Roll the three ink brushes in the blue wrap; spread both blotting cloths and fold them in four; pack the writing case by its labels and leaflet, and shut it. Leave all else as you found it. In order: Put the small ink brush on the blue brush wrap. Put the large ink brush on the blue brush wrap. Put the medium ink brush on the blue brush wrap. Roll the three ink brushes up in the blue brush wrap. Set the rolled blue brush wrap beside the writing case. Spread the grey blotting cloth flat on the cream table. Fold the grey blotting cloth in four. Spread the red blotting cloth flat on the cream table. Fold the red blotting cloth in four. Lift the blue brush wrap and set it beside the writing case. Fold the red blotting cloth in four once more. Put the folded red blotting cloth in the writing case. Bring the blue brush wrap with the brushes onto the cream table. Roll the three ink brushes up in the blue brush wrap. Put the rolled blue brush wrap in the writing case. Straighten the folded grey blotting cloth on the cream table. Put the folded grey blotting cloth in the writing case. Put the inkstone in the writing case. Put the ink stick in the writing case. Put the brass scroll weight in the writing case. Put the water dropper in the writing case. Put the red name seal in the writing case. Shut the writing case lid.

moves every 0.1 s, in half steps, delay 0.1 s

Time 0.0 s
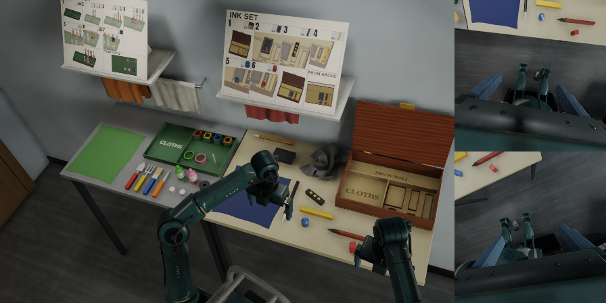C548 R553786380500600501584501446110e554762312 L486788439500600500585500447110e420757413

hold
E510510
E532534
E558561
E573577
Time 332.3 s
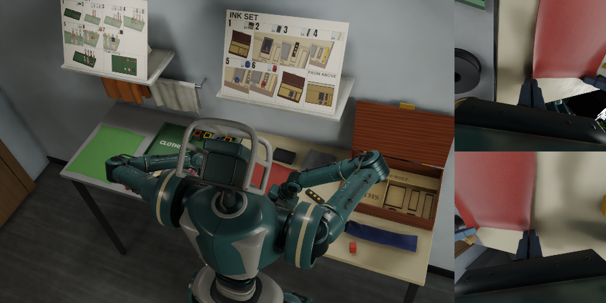C548 R484876496457590508583542463002e565784467 L439876516535590473583457463002e353802508

hold
L497502499
hold
hold
R503502497499500498510 L496502500499500503510
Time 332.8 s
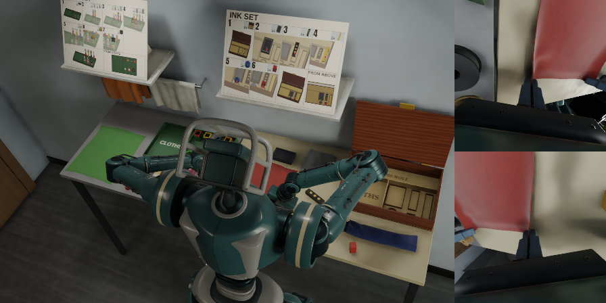C548 R484876495458590508583542463002e565784467 L439876516534591474583459462002e353802508

R505500496499500498508 L494500500499500503508
hold
R504496499500500500503 L499496503500500500503
R506496498 L497496503
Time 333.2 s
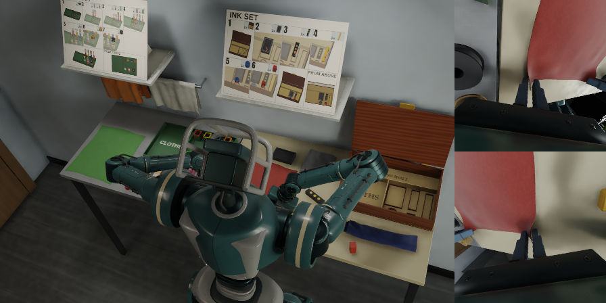C548 R485876494459591508583541462013e566784467 L438876516533591474583459462013e352801508

R506496498 L493496505
R507492497 L493492503
R510486498499500498500 L491486506503498501500
R512480497499500496500 L490480506
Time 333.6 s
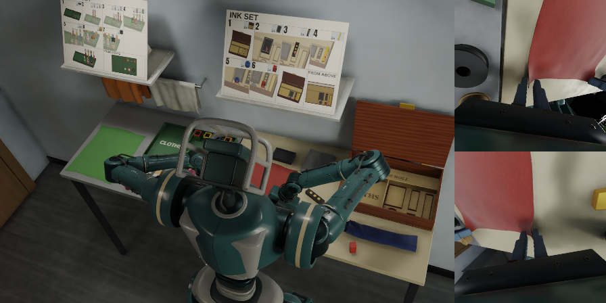C548 R487874494459591508583540462013e567782466 L436875517532591474584460463013e351800507

R511476496500500496503 L490478506503500503503
R511478496500500496500 L490478506503500503500
R509484496 L493482505
R504492499499500498500
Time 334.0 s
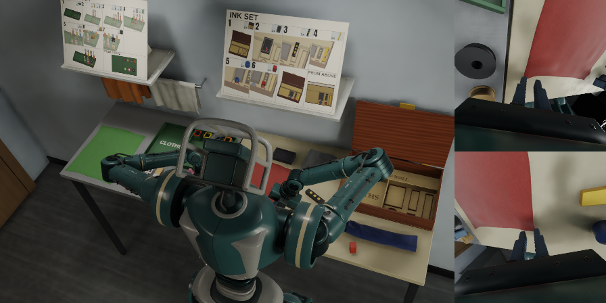C548 R489870493462592507584538462016e568778464 L434870518531592477584462462016e350797506

L498498501
R500500500
hold
hold
hold
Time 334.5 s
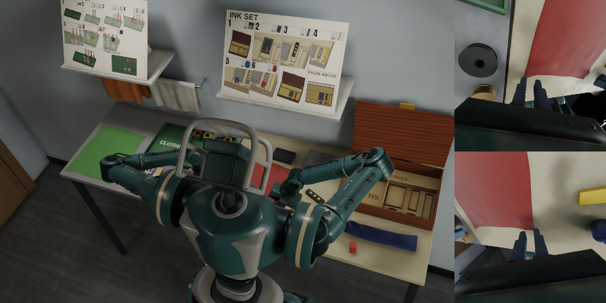C548 R489870493462592507585538462016e568778464 L434870518531592476584462462016e349797506

R503496507503494497500e495490504 L505496507504506500500
R507492517506488493503e490484508 L510492515509512501503
R509488524507482491500e485478512 L514486520511518500500
R508484527507478491500 L516484524513522501503
R508484527509476490500 L517484526515524500500
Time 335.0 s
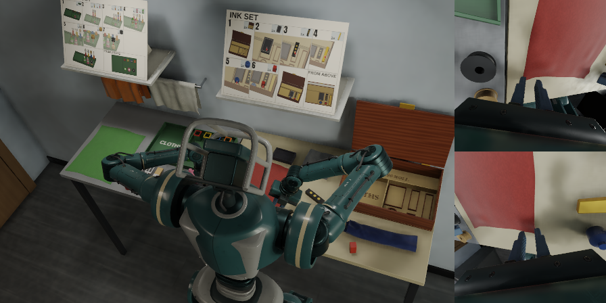C548 R491868497466594507589535472019e566774466 L436868521529593479580465452020e352798508

R512484530511474489503 L518484525515526500500
R512482532510472487500 L520482529515528500500
R513482534509472486500 L521482531516528502504
R514482535508470486500 L519482533516530502500
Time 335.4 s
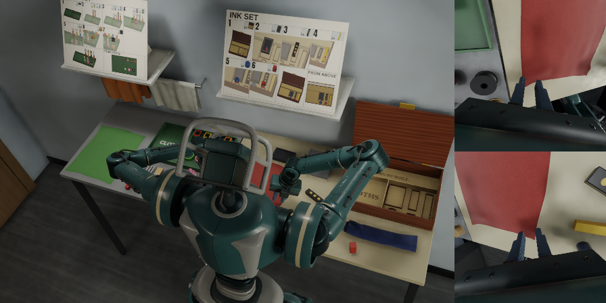C548 R493864503472596508596528492022e563771468 L440864527525596484569471434024e357800512

R512484536508468488503 L521484531516532502500
R512486536508468488500 L521486531514532503500
R514488535506470487500 L521488532514530503500
R514492535504470488500 L519492533512530504500
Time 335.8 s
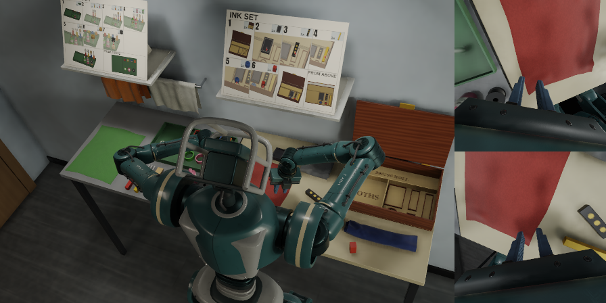C548 R496861510480598508597519515025e561769470 L444861534520597490553480417024e363801517

R513496534503470490500 L521494531510530505500
R512500532503470490500e487502510 L521500531509530505500
R513502534503470492500e482504514 L519504533508530505503e535498525
R514506535501468491500 L519508533507532506500e535498523
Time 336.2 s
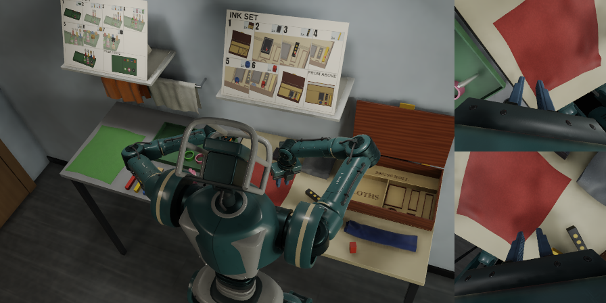C548 R498860517485599506592511536025e558770472 L448861540515599493534488407024e370802522

R515510537501466491500 L521508537509534505500
R513516540501464491500 L523514536507536506500
R514516542500464494503 L522516539506536504500
R515518539500464494500 L522516539504536505500
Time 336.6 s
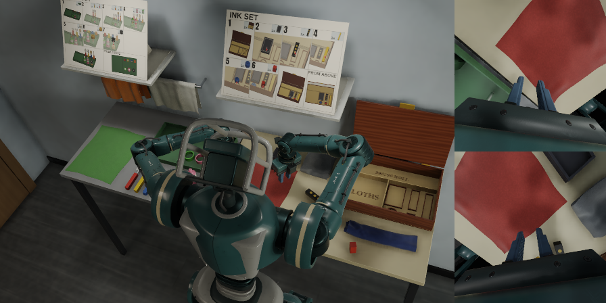C548 R501863525490599503581506558025e554775476 L453863548509599494510493401027e378803526

R515518539500464494500 L522518539504534505500
R515518537500466494500 L523518536504534505500
R514520535498466494500 L520520535504532505500
R513520534498468494500 L519518533504530505500
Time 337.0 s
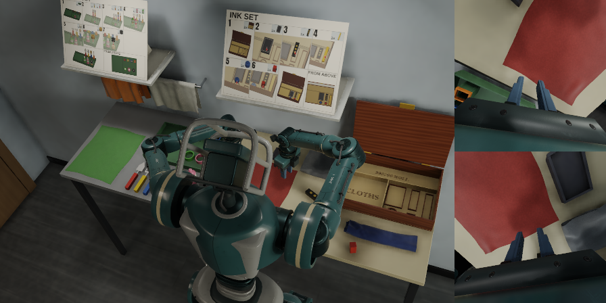C548 R504866533494600500564504576028e549781479 L457867556504600495485496401027e387804529

R511518532499472496500e471522514 L519518531504528505500
R511516528499476496500e474516510 L515514528501526504500
R509514524499478496500e474514510 L513512523501522504500
R507512519499484498500 L509510518501516504500
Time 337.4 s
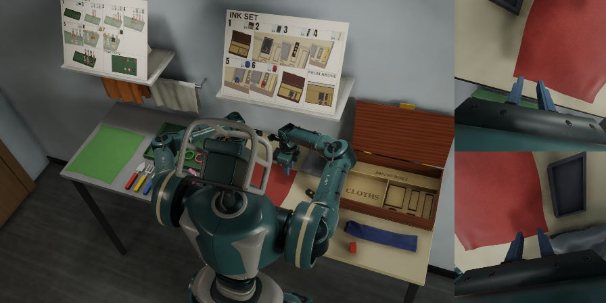C548 R507870539497600497548504588028e543785482 L461870562500600496466496406027e395805531

R506506515499488498500 L507508512501512502500
L505504507
R501502502
hold
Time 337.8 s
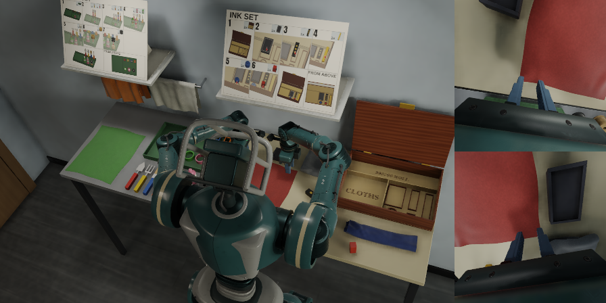C548 R508871542499600496541504591028e541787482 L462871564499600496459496409027e397805531

hold
R501506502 L500506504
R505514502 L500514506
R508520503 L501520508
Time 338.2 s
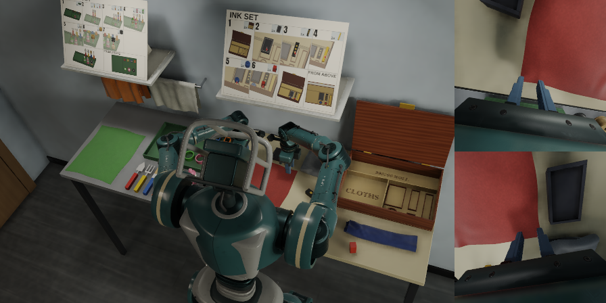C548 R508873542499600496541504591028e540788482 L462873565499600496459496409027e398806531

R510522505 L503522507500498500500
R508522505 L503522507
R508522505 L501520508
R508518505 L501516508
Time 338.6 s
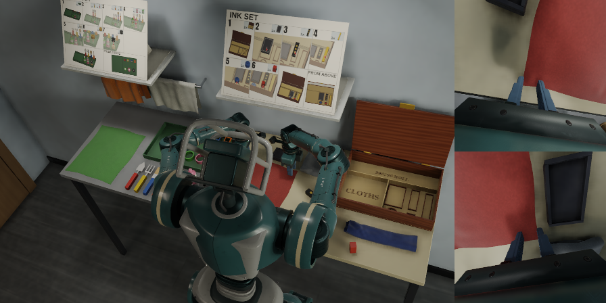C548 R510877543499600496541504591028e539792482 L462877566499600496460496408027e400807531

R505514502 L502512506
L501508502
hold
hold
